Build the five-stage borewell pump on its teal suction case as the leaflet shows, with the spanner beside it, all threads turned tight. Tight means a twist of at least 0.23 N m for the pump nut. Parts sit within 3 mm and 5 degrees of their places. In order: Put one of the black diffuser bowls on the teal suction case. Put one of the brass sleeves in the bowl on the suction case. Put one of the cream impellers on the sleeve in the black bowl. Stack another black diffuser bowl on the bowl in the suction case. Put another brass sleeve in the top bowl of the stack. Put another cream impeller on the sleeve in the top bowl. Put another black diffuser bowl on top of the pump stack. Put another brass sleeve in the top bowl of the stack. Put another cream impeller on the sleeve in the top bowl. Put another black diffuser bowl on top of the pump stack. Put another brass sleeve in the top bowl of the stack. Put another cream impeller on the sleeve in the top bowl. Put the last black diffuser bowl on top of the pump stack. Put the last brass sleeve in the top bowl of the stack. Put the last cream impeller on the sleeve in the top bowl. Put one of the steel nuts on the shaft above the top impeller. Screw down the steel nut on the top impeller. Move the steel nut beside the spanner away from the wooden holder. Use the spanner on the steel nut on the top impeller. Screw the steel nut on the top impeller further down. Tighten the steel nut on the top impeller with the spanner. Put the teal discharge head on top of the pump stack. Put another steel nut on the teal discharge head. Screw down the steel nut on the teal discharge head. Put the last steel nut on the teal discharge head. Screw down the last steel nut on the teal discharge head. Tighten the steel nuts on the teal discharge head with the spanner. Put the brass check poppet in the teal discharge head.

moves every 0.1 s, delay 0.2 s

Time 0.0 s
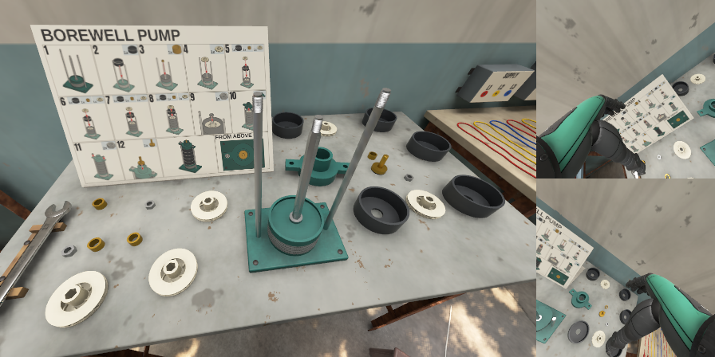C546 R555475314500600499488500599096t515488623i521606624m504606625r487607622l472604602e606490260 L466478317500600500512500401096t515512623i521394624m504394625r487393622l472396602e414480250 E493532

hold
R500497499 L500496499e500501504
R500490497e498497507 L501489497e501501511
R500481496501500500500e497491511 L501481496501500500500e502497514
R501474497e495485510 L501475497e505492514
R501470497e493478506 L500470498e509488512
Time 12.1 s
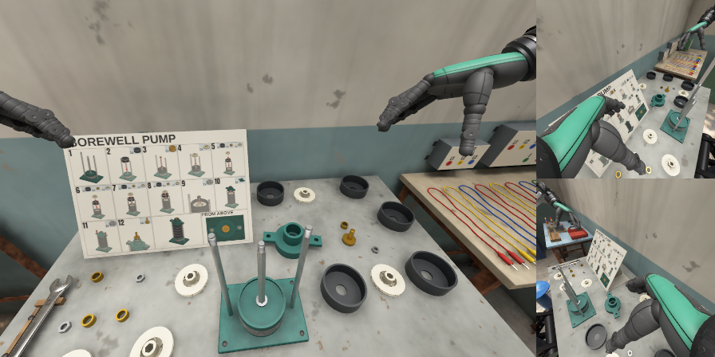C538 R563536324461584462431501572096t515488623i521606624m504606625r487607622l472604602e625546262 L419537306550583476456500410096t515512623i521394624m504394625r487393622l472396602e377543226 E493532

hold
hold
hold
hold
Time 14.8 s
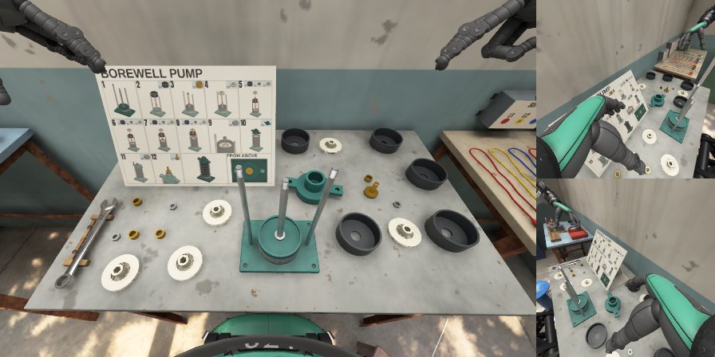C551 R575531318456584467441500580096t515488623i523606624m506606625r490540568l478539563e626542250 L429531318545584470445500417096t515512623i521394624m504394625r487393622l472396602e376538246 E500545

R492517496501496499500t500511501i501486501m500488500
R486529493501492499500t500512501i501488500m500488500
R481539490502489498500t500512500i500489500m500488500
R477547489502487498500t500512500i500489500m500488500
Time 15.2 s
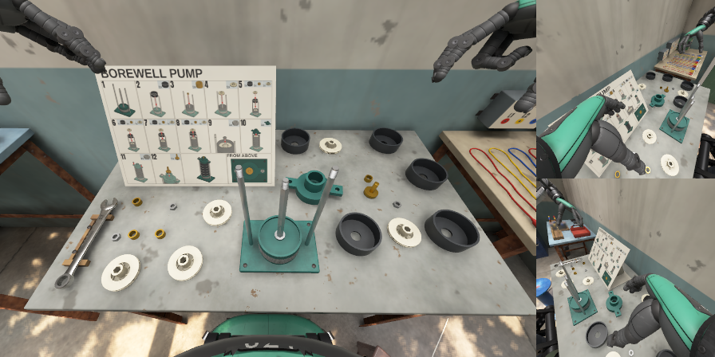C551 R572538317459585466436500577078t515499624i524590626m506594625r490540566l479539560e627543248 L429531318545584470445500417096t515512623i521394624m504394625r487393622l472396602e376538246 E500545

R476550488502487498500t500512500i500489500m500488500
R476550488502488499500t500512500i500488500m500488500
R476550488502489499500t500510500i500488500m500488500e500508494
R476550488502490499500t500510500i500494500m500488500
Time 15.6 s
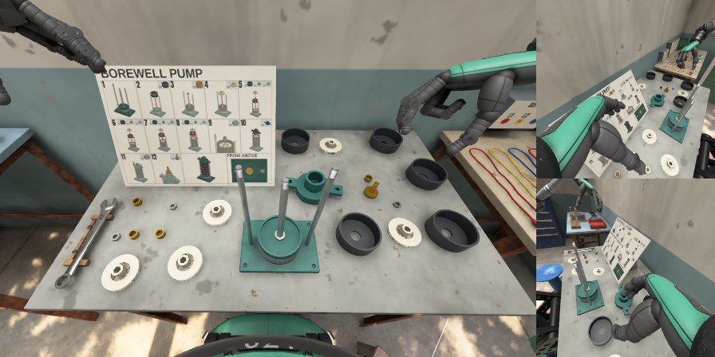C551 R563558312468586461423500564049t515514625i524576626m506579625r490540566l479539560e627546244 L429531318545584470445500417096t515512623i521394624m504394625r487393622l472396602e376538246 E500545

R476550488502490498500t500509500i500496500m500495500
R476550489502489499500t500503500m500496500
R476550489503487499500m500499500
R477548489503487499500t500507498i499495499m500495499r500500499l500500499
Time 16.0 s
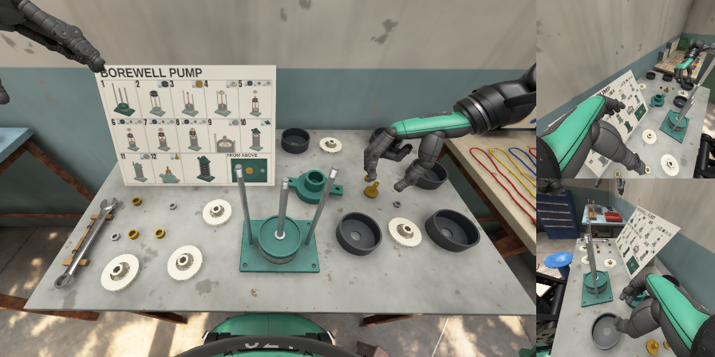C551 R553578307475588459414500552029t515524625i524568626m506569625r490540566l479539560e626552244 L429531318545584470445500417096t515512623i521394624m504394625r487393622l472396602e376538246 E500545

R479543489503489499500t500502500i500499500m500499500r501500500l500501500
R484532492502492499500t500501500r500500501l501500500
R490521495501495499500r500500501l501500500
R495511497501497500500i500501500
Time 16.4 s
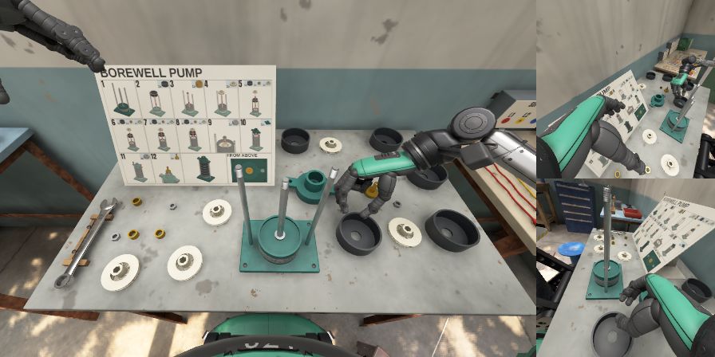C551 R546595303482589459408500538024t515527624i523566625m506566625r490540566l479539559e623560246 L429531318545584470445500417096t515512623i521394624m504394625r487393622l472396602e376538246 E500545

R498506498
R499503499500499500500
R499501500
R499500500
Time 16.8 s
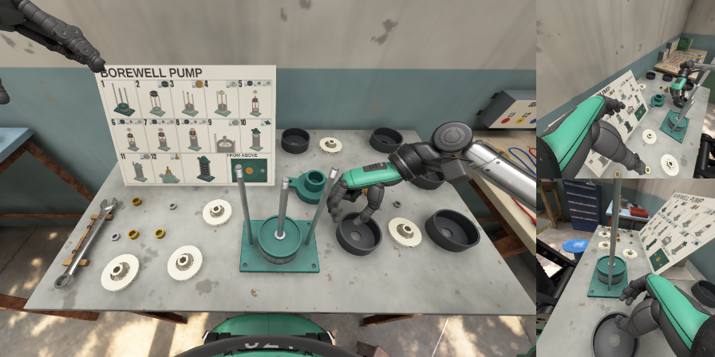C551 R544600302484590459406499535026t515526624i524567626m506567625r490540566l479539559e621564246 L429531318545584470445500417096t515512623i521394624m504394625r487393622l472396602e376538246 E500545

hold
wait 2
R500508500i500499500m500499500
R500515501t501512497i499494498m500494498r500500499l500500499
R500519501500500499500t500502500i500497500m500498500r500501500l499500500
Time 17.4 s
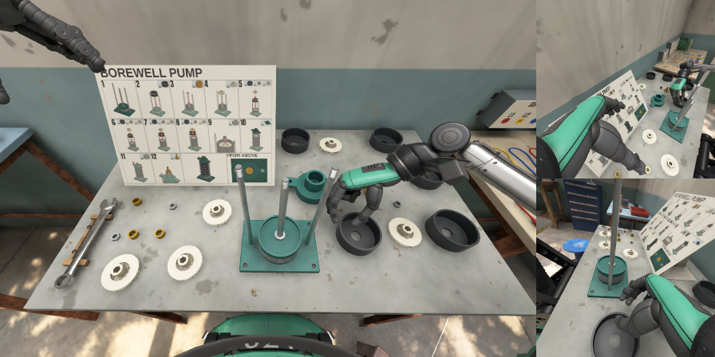C551 R544600302485590459406500534026t515526624i524567626m506567625r490540566l479539559e620565246 L429531318545584470445500417096t515512623i521394624m504394625r487393622l472396602e376538246 E500545

R500519501t500508498i500496499m500496499r500500499
R499518500t502522491i499488496m500489495r500500498l500500498
R500515500t500500501i500497500m500497500r500500501l501500500
R500509500t499491503m500499502r500500501
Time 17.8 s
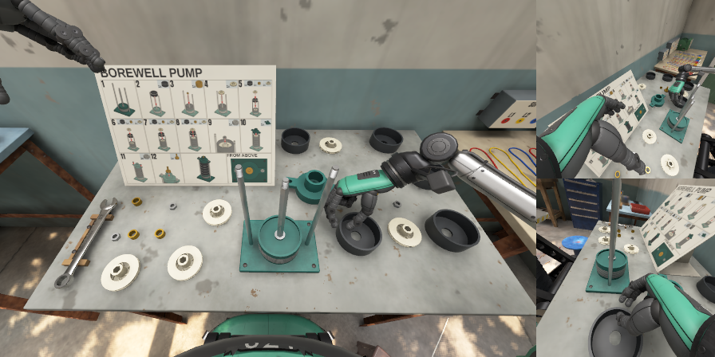C551 R543608302485590459406501534012t516534622i523562624m506562624r490540565l478539559e619567246 L429531318545584470445500417096t515512623i521394624m504394625r487393622l472396602e376538246 E500545

Rt500505499i499498500m500497500r499500500
Rt504534483i497483493m499483491r500500497l500500498
Rt508549465i496474486m498475484
Rt508541469r500500497l501500497
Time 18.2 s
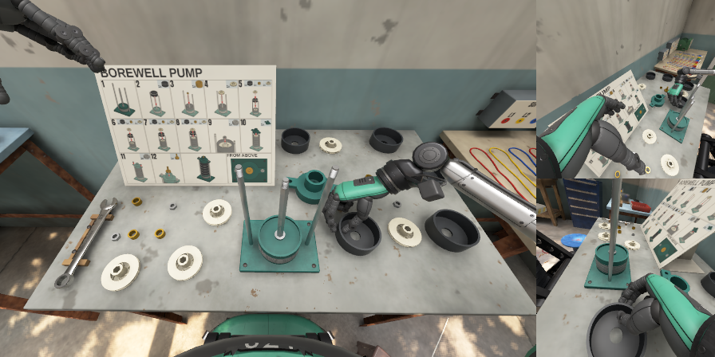C551 R543611302485590459406501534007t515536623i523559624m506558624r490540566l479539559e619568246 L429531318545584470445500417096t515512623i521394624m504394625r487393622l472396602e376538246 E500545

Ri496475487r500500497
Rt507540470r500500497l501501498
Ri496474486r500500497l500500498
R500499500m498477486r500500497l500500498
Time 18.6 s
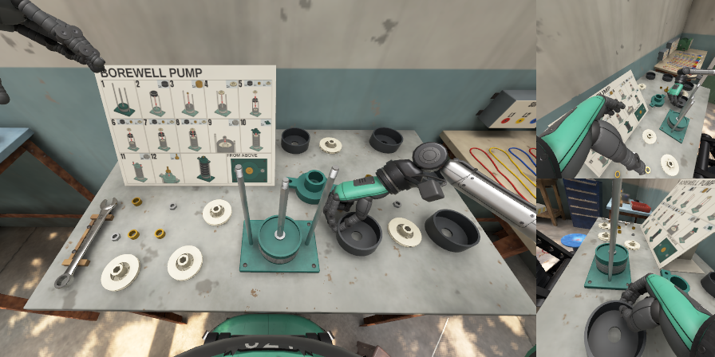C551 R543611302485590459406500534000t517545620i523556624m506555623r490540561l479539556e619568246 L429531318545584470445500417096t515512623i521394624m504394625r487393622l472396602e376538246 E500545

hold
R500498500i496474485r500501498l500501498
hold
hold
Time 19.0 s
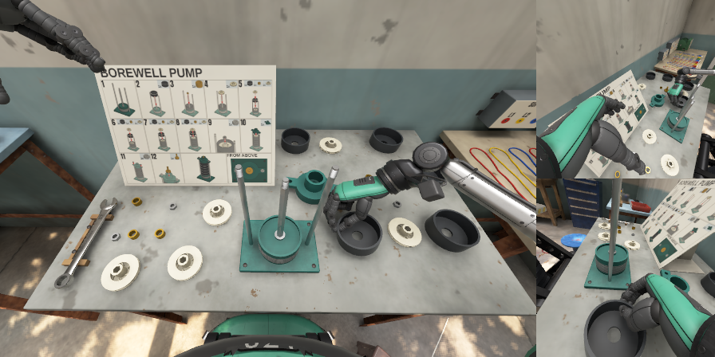C551 R543611302485590459406500534000t517545620i522556624m506554623r490540559l479539553e619568246 L429531318545584470445500417096t515512623i521394624m504394625r487393622l472396602e376538246 E500545

Rt506539470r499501499l500501499
R500495500
R499485500
R497472501r500502499l500501499
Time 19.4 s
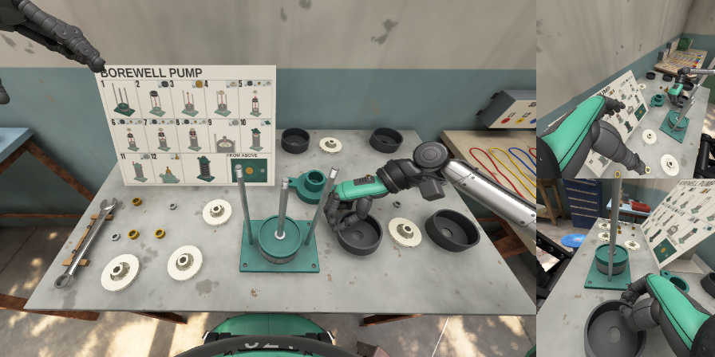C551 R543611302485590459406500534000t517545620i523556624m506554623r490541557l478541552e619568246 L429531318545584470445500417096t515512623i521394624m504394625r487393622l472396602e376538246 E500545

R494460503500501500500
R492451504
R490445504
R489442504
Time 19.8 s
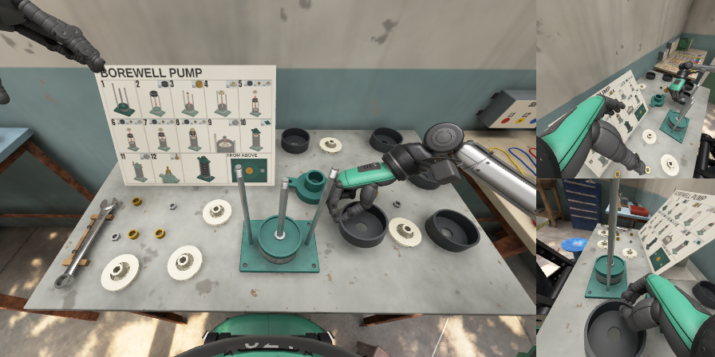C551 R542598303485590459406500535000t517545620i523556624m506554623r490543556l478542551e619566248 L429531318545584470445500417096t515512623i521394624m504394625r487393622l472396602e376538246 E500545

R489441505499501500500e494490525
R489441505
R489441504499501501500
R488441504499501501500
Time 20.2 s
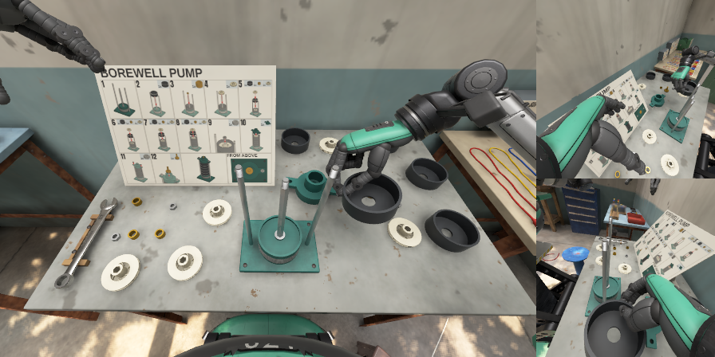C551 R537575305485590459407501536000t517545620i523556624m506554623r490543556l478542551e617563256 L429531318545584470445500417096t515512623i521394624m504394625r487393622l472396602e376538246 E500545

R488441505t506539471
R486442506500501500500
R485443506
R483443507499502500500
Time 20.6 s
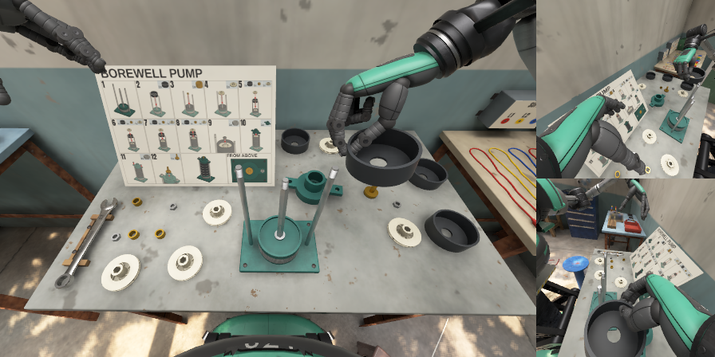C551 R533551307484590459407500537000t517545620i523556624m506554623r490543556l478542551e612558269 L429531318545584470445500417096t515512623i521394624m504394625r487393622l472396602e376538246 E500545

R480444508
R474450511500502500500
R465460514502503500500
R458480512502504500500
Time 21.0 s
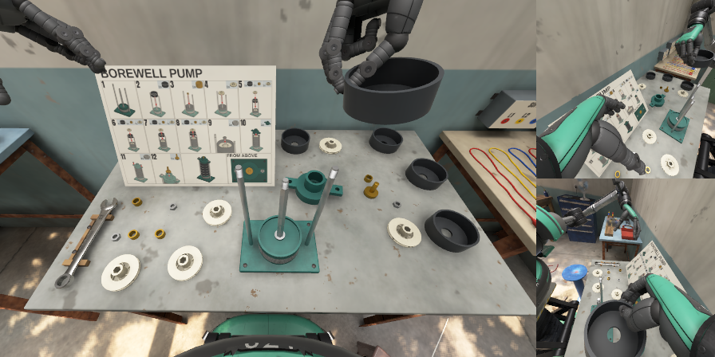C551 R525528310483589458408500539000t517545620i523556624m506554623r490543556l478542551e602547284 L429531318545584470445500417096t515512623i521394624m504394625r487393622l472396602e376538246 E500545

R453505505502505500500t505538472i495473484
R458527494501505500500
R469541481500505500500
R480545473500505501500e513526488
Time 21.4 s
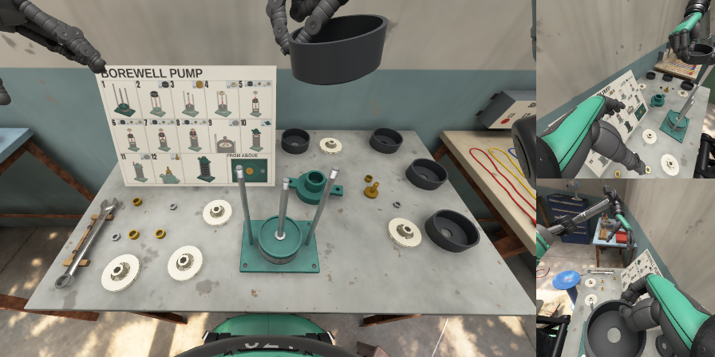C551 R508523314482590461410500544000t517545620i523556624m506554623r490543556l478542551e590539293 L430531318545584470445500417096t515512623i521394624m504394625r487393622l472396602e376538246 E500545

R486544470500504501500
R490535473500503501500
R494525479
R497514487
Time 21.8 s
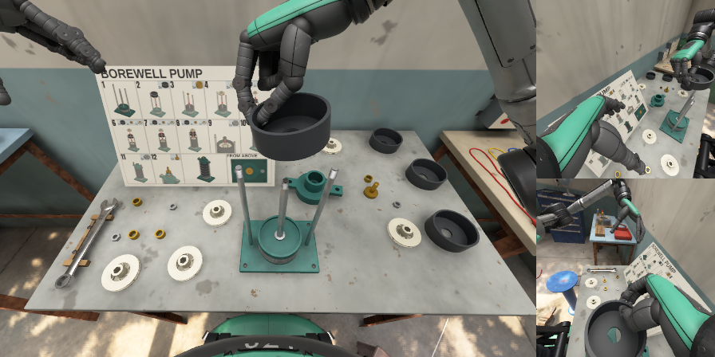C551 R499541303479590462413500549000t517544620i523556624m506554623r490543556l478542551e593549290 L429531318545584470445500417096t515512623i521394624m504394625r487393622l472396602e376538246 E500545

R499507492
R500503495
hold
hold
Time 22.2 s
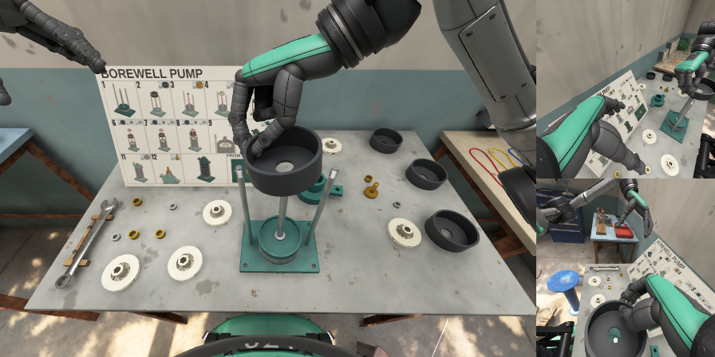C551 R498546298478590463413500550000t516544620i523556624m506554623r490543556l478542551e595553286 L429531318546584470445500417096t515512623i521394624m504394625r487393622l472396602e376538246 E500545

hold
R503502501502504502500
R505505502504508505500
R508510503506511508500
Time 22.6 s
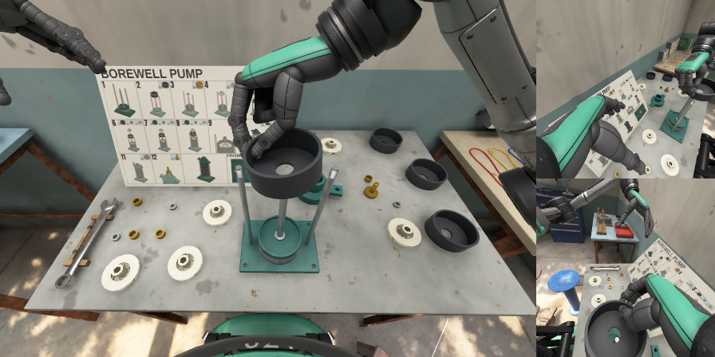C551 R498546298478590463414500550000t517544620i523556624m506554623r490543556l478542551e596553286 L429531318545584470445500417096t515512623i521394624m504394625r487393622l472396602e376538246 E500545

R508515503506511509500
R506528502504507506500
R502540501
R500547501
